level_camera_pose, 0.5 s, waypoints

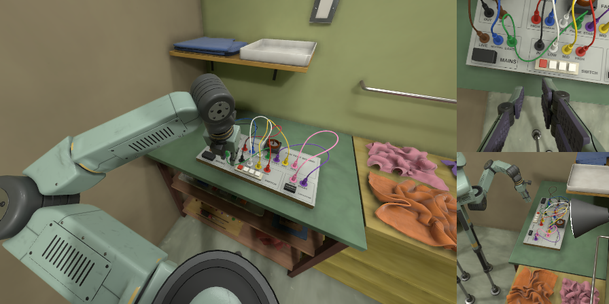R 0 356 355, 12 94 32, 94 -1 -35, 26. Base. Camera 513, 0 69 73, 100 0 0
R500589339512594532594499465026 B500500500

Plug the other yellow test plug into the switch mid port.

R473592332504598521599500483026
